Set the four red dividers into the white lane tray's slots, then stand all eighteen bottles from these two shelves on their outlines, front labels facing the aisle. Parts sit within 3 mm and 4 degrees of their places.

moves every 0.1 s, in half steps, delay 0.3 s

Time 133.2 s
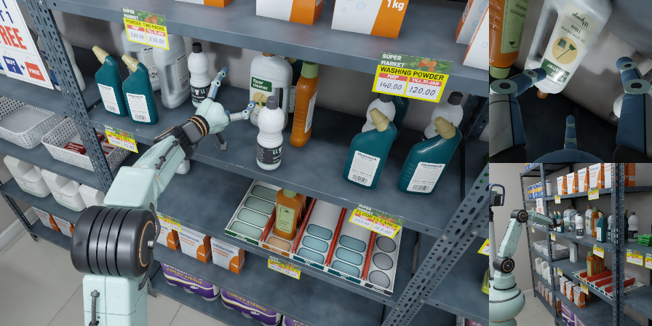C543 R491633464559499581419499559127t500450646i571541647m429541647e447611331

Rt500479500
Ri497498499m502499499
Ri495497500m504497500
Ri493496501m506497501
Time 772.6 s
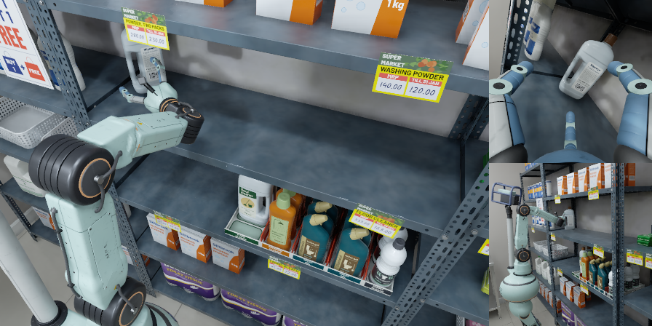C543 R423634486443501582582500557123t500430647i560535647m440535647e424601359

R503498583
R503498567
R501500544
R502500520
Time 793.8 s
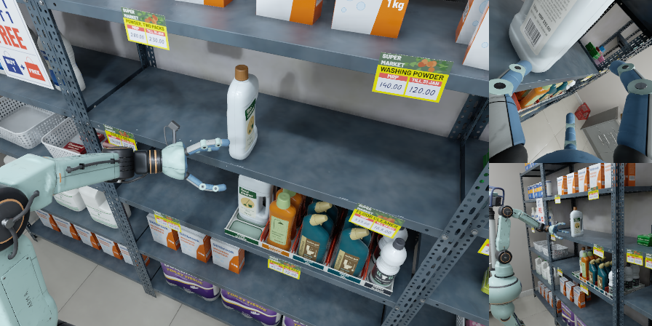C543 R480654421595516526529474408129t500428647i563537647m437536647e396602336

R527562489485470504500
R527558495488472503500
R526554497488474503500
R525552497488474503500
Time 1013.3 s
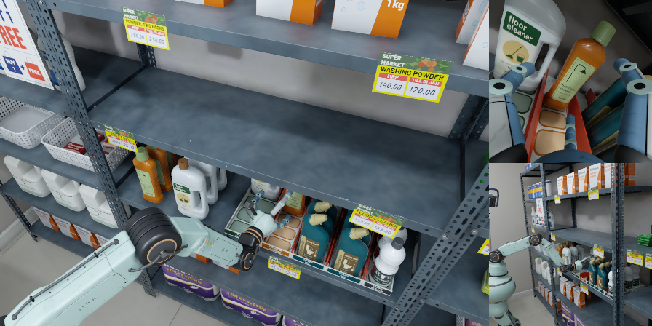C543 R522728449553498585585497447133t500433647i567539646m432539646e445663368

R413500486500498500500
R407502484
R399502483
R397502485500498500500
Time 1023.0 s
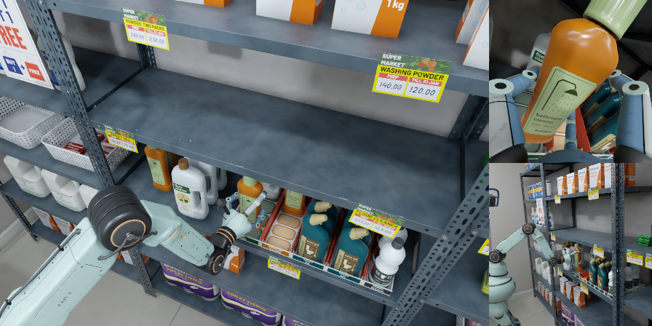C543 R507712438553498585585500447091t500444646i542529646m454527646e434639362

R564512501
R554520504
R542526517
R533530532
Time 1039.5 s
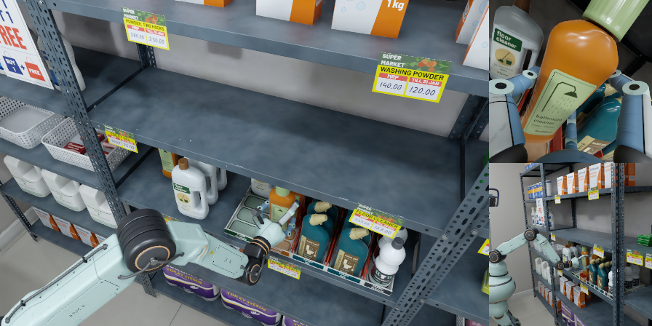C543 R530717432553498585585501447089t500445646i542529646m456528647e445651357

R505516513
hold
R498498500
hold
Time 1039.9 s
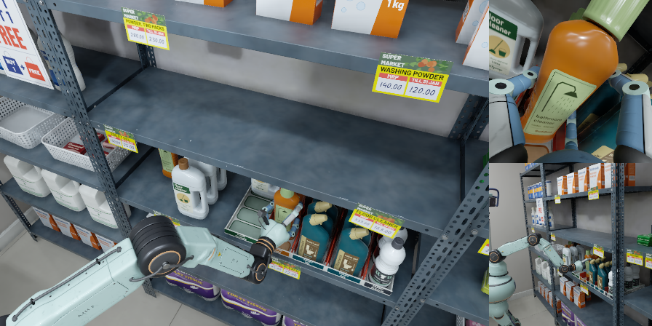C543 R534725438553498585585501447089t500445646i542529646m456528647e449661361

hold
hold
hold
hold
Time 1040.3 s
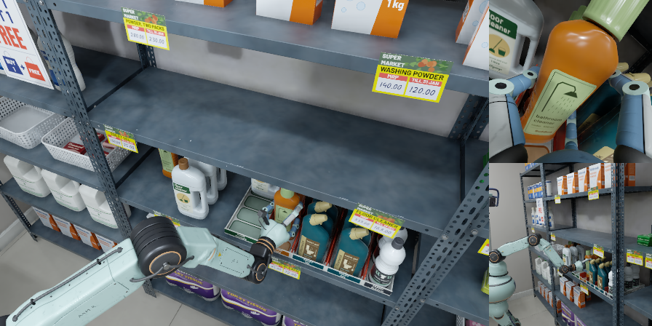C543 R534726438553498585585501447089t500445646i542529646m456528647e449662361

hold
R498496500
hold
hold
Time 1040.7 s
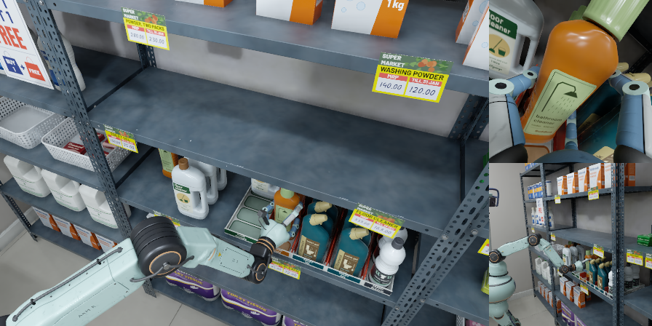C543 R534726438553498585585501447089t500445646i542529646m456528647e449662361

hold
R501500506
R502504514498500502500
R504508517496500502500
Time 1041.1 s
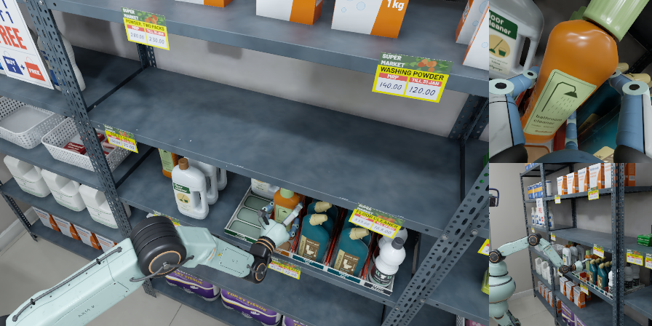C543 R534725438553498585585501447089t500445646i542529646m456528647e449662361

R503508512
R501504506
hold
hold
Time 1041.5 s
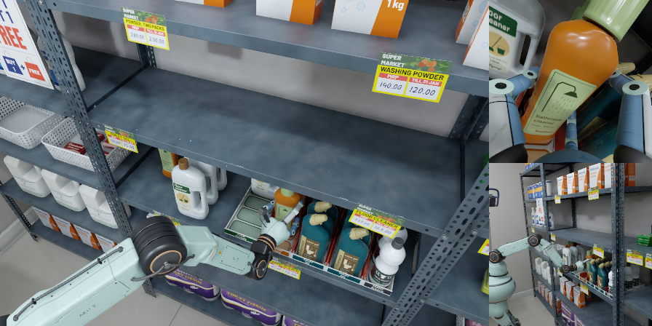C543 R534727441553500585585500447089t500445646i542529646m456528647e449663362

hold
hold
hold
hold
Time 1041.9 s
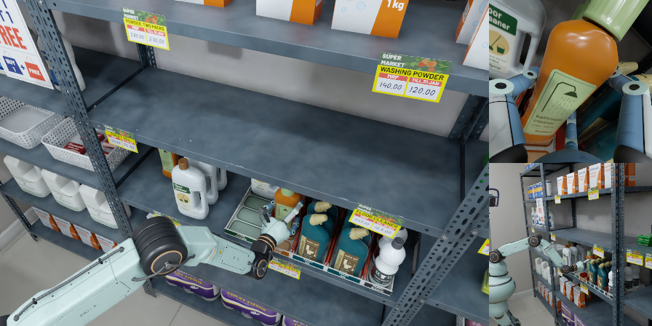C543 R535728442553500585585500447089t500445646i542529646m456528647e449664363

R500498498
R500500498
R500500498
R500500500
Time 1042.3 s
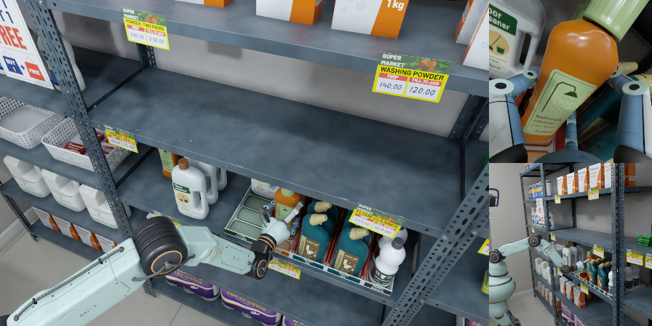C543 R535728442553500585585500447089t500445646i542529646m456528647e449664363

R500500500
R498500500500500500500
hold
hold
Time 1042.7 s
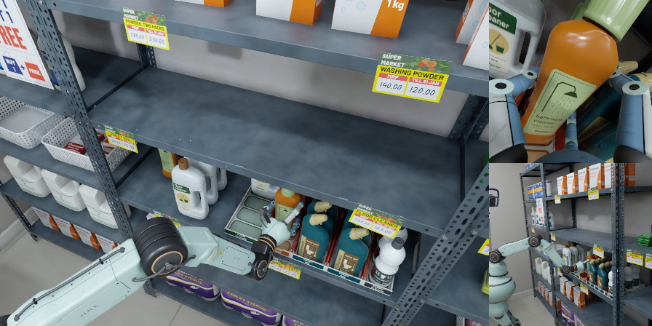C543 R535728442553500585585500447089t500445646i542529646m456528647e449664363

R500498498t500490500i509505500m490506500
Rt500482498i515509499m486508499
Rt500479496i520511497m481511497
R498502500t500483497i520511496m485509498
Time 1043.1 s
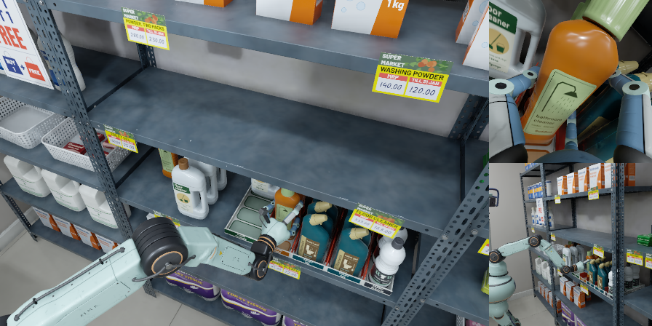C543 R535728442553500585585500447089t500445646i542529646m456528647e449665363

Rt500498501i512505499m492504500
Rt500506503i504499502m496501502
Rt500509503i501497503m497500501
Rt500506501i501498502
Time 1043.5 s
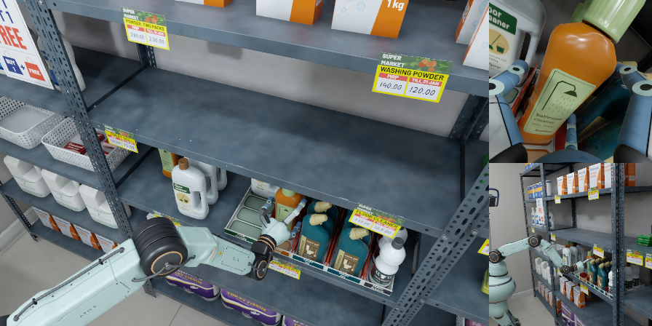C543 R535728441553500585585500447134t500423643i562540644m438538645e449664363

Ri501499501m499499500
Rt500502500
hold
hold
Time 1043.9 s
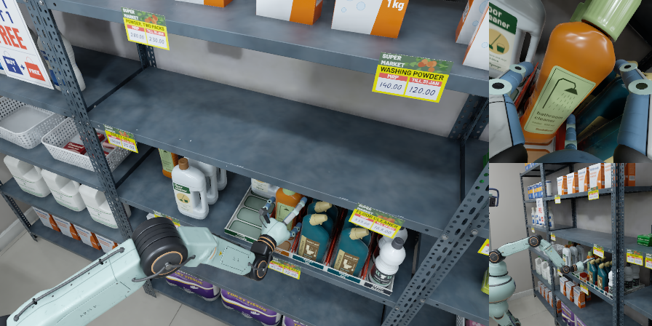C543 R535728441553500585585500447132t500431646i566539646m434539646e449664363

hold
hold
hold
hold
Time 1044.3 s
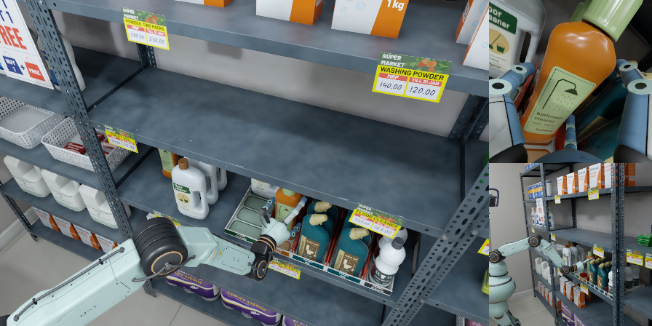C543 R535728441553500585585500447131t500433646i566539646m434538646e449664363

hold
hold
hold
R490496481
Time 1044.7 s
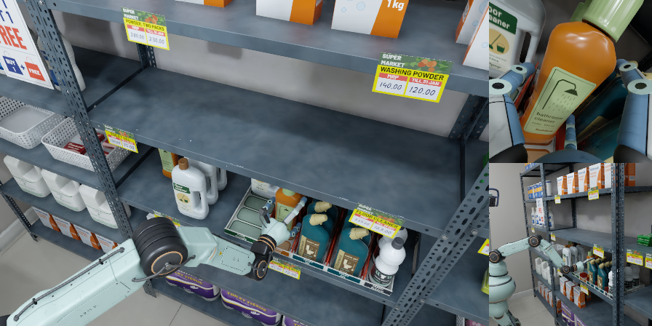C543 R535728441553500585585500447131t500433646i566539646m434538646e449664363

R480494462
R465494450
R451498452
R431500466
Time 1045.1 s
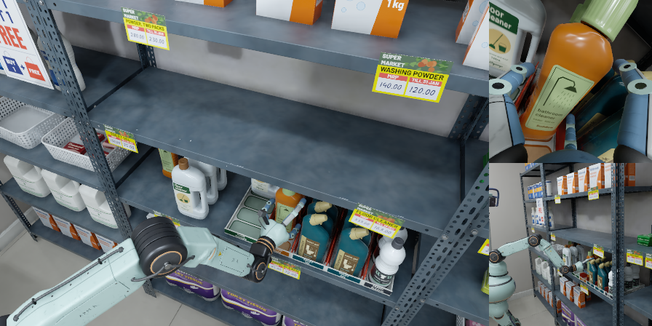C543 R534728440553500585585500447131t500433646i566538646m434538646e449663362

R409502486
R399502503
R396502513
R397504519
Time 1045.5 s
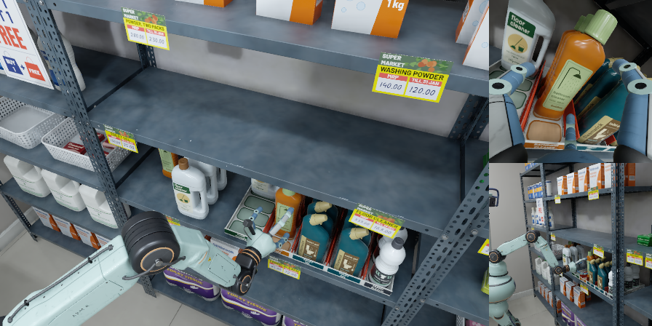C543 R520728430553500585585501447131t500433646i566538646m434538646e446655359

R401504521
R399502523500498500500
R397502523
R395504525
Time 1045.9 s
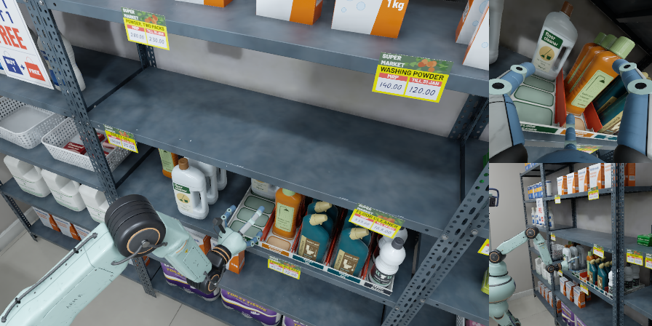C543 R497728433553500585585501447131t500433646i566538646m434538646e439648365

R394502527
R398502527
R398502531
R399502537
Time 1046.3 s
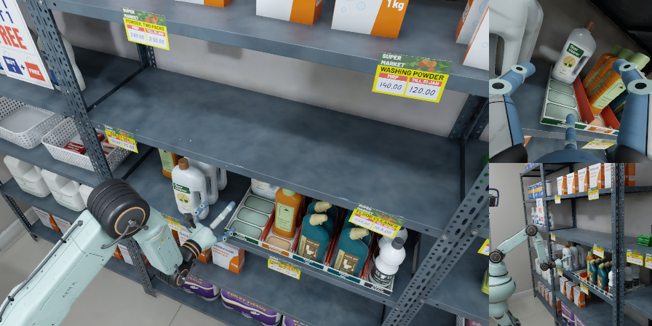C543 R474729438552500585585501448131t500433646i566538646m434538646e429644373

R403504542
R404504546502502500500
R406502550
R407502556
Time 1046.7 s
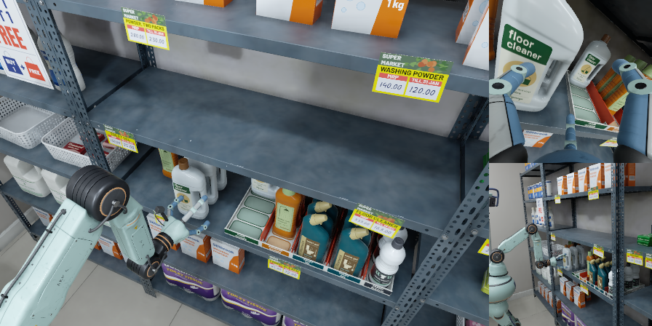C543 R452729446552500585585501448131t500433646i566538646m434538646e415643384

R409504560
R417504563500502500500
R426504568
R435504579
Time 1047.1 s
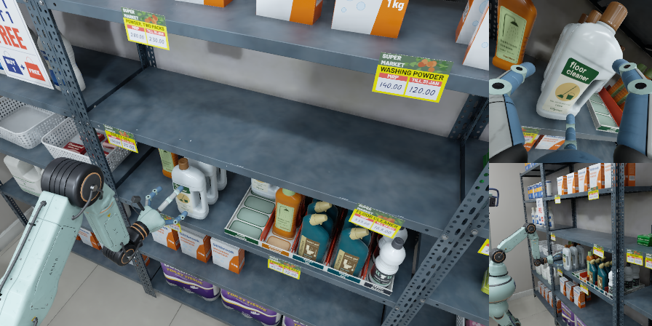C543 R431730457553499585585502447131t500433646i566538646m434538646e398644393

R446504589
R460504592
R472504591500498502500
R488502573
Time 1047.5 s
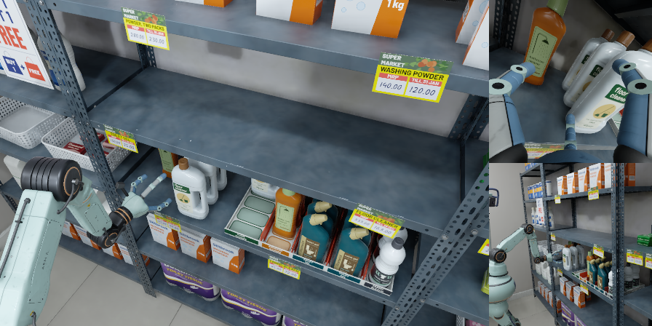C543 R416731474554499584584502446131t500433646i566538646m434538646e383647398

R499500550
R503500525
hold
R502500500
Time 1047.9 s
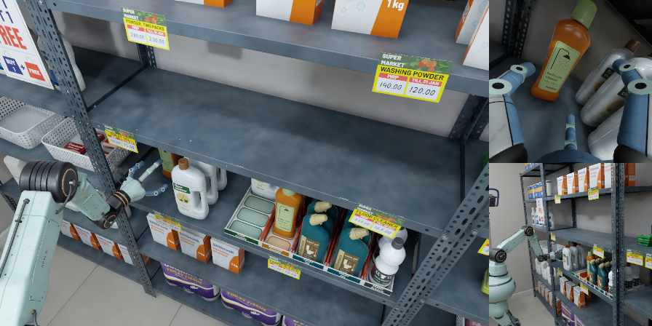C543 R411731492554499584584502446131t500433646i566538646m434538646e377653402

R500500500
hold
hold
hold
R502502500
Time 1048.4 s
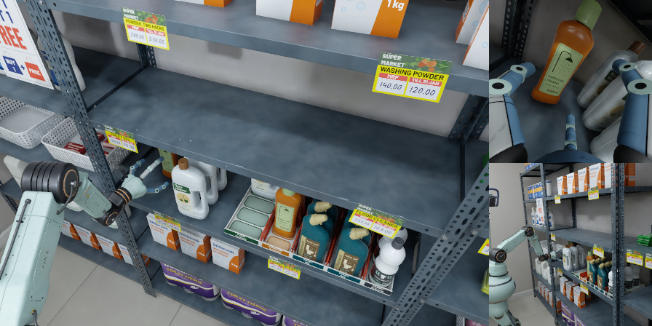C543 R411731494554500584584502446131t500433646i566538646m434538646e377654402

hold
hold
hold
Rt500494500i497498500m503498500
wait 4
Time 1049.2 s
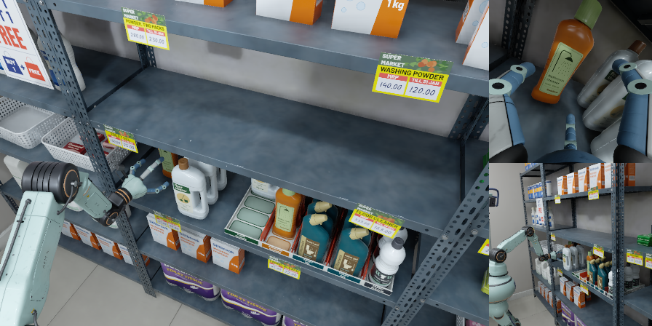C543 R411731494554500584584502446130t500432646i565538646m435538647e378655402

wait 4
R510498521
R521496543
R528494553
R532492558500502502500
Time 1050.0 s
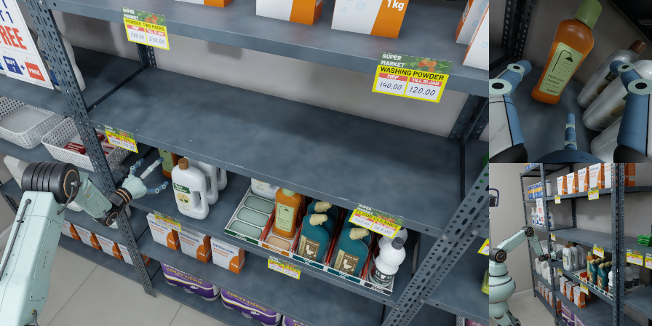C543 R411731494554500584584502446129t500427646i563537646m437536647e378655402

R532496556
R529498549
R526500541
R521500532
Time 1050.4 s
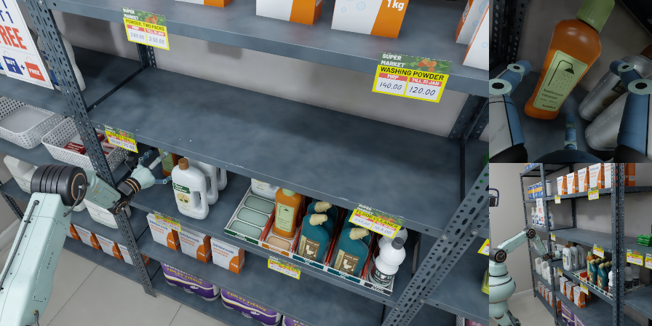C543 R418730506555500584584503445129t500427646i563537646m437536647e380659404

R512500517
hold
R500500500
R500500500
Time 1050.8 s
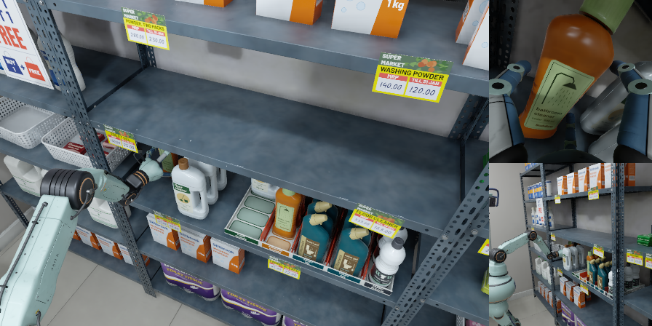C543 R423730515555500584584503445129t500427646i563537646m437536647e383665406

Rt500509500i491495500m509495500
Rt500517502i485491502m515491502
Rt500517502i485491502m515491502
Rt500516500i487492500m513493500
Rt500517500i489493499m511494499
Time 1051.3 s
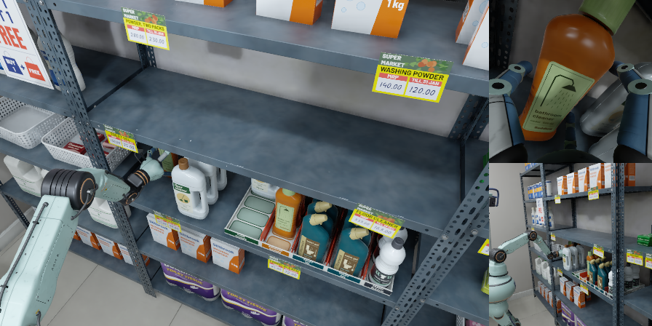C543 R423730515555500584584503445120t500432646i559534647m441534647e383665406

Rt500520500i488491499m512492499
Rt500524498i486487498m513488498
Rt500529497i485483498m514485498
Rt500531496i486483498m513484498
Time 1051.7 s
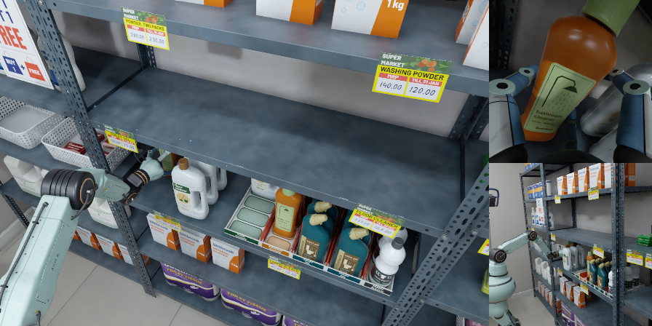C543 R423730515554500584584503446097t500441648i547530647m454530647e383665406

Rt500533496i487483499
hold
hold
R500498500
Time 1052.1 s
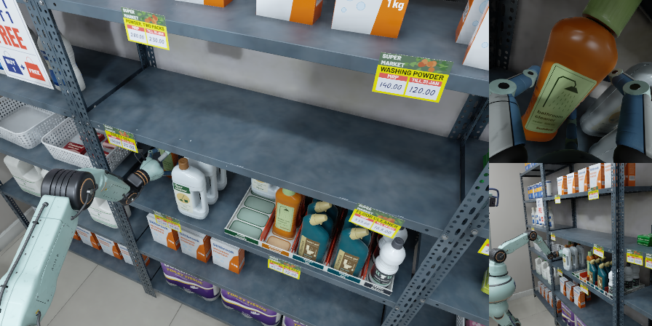C543 R423730515555500584584503445094t500443648i546530647m455530647e383665406

R500496500
R498492500500500498500
R498486498
R498480498502500498500
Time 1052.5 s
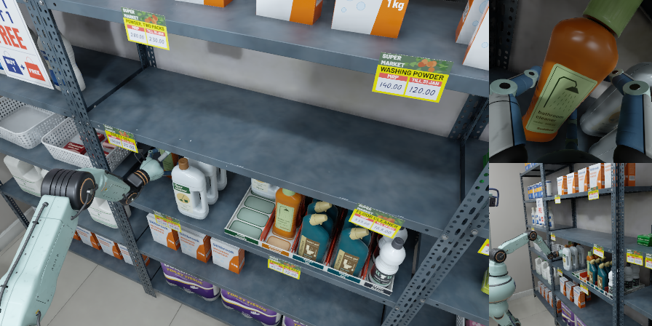C543 R423730515555500584584503445094t500445648i546531647m455530647e383665406

R496478500502500498500
R496484500502500498500
hold
hold
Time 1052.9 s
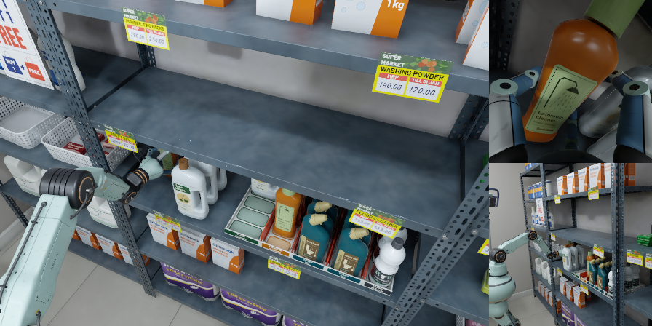C543 R423727515555499584584502445093t500445648i545531647m455531647e383663405

hold
R499494476
R496490449
R494488427
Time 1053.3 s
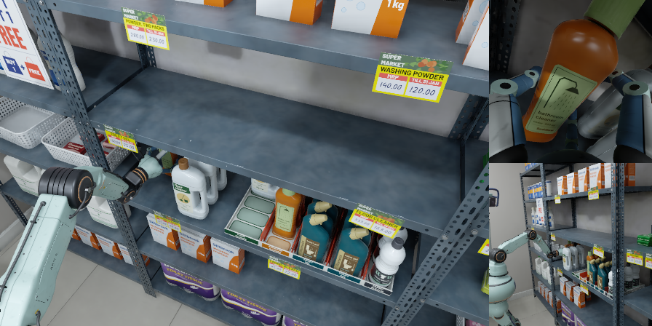C543 R423726515555498584584502445093t500445648i545531647m455531647e383663405

R492490411
R491490400
R491490394500500500500
R494492391
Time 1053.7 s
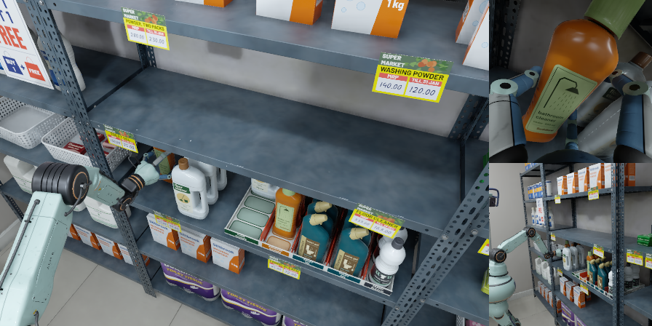C543 R421725503554498584584502446091t500446648i543531647m456530647e383656402

R498492391
R507492398502500500500
R519492403
R536492413500500500500
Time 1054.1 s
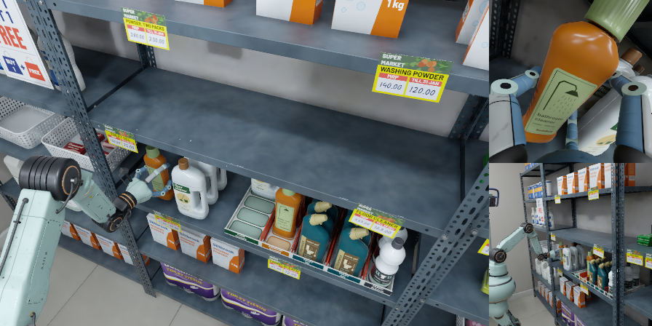C543 R419723479554498584584502446091t500446648i542532647m456530647e383645396

R551488423
R570488433
R585486443
R594486450502500500500
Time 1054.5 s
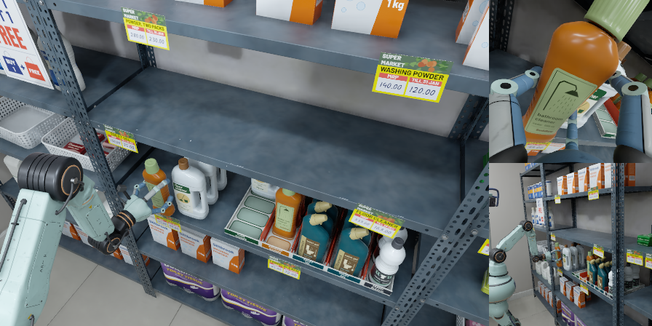C543 R424722459553499585585502447091t500446648i542532647m456530647e388639391

R597486456
R601486461500500500500
R600484465
R602484469500500500500
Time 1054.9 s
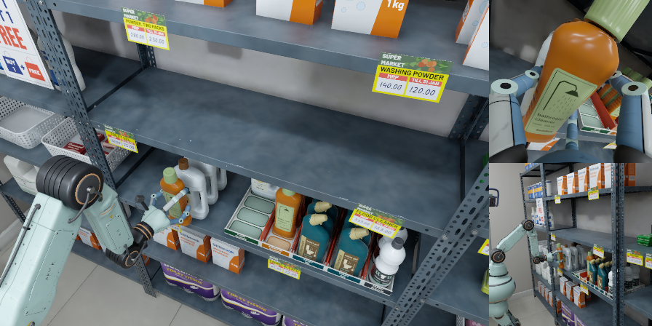C543 R443719447553498585585502447091t500446648i542532647m456530647e402635384

R604486471
R604486473
R604484473500500500500
R602484473
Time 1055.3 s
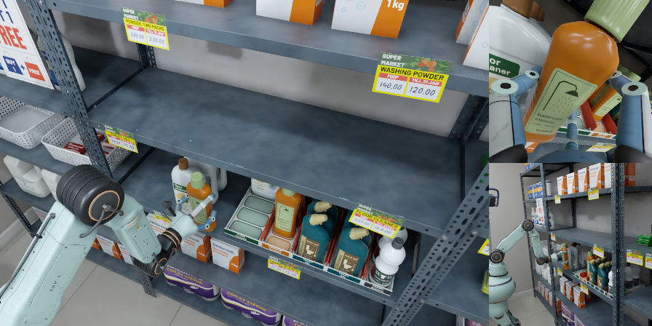C543 R466717439552498585585501448091t500446648i542532647m456530647e417634374

R601486475500500500500
R599488477
R595488476
R585490477
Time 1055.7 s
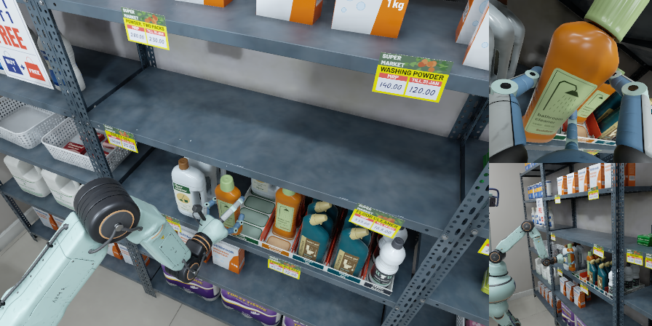C543 R489714434552498585585501448091t500446648i542532647m456530647e427635364

R581494479500498500500
R574500482
R572510484
R562520489
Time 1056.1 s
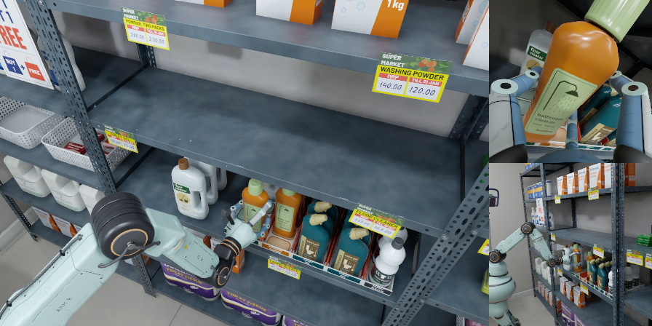C543 R509712429552498586586501448091t500446648i542532647m456530647e436638358

R549526493
R532528505
R519526514
R507514511
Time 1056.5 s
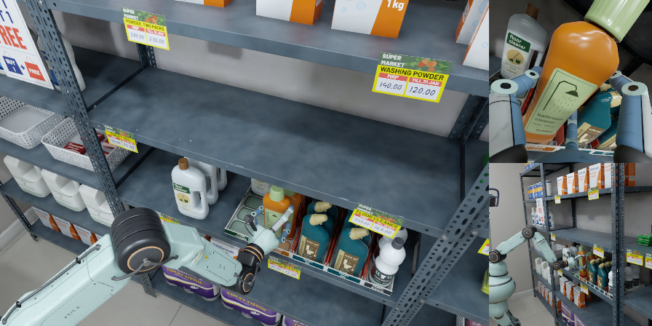C543 R524715425551498586586500449091t500446648i542532647m456530647e444646354

hold
hold
hold
hold
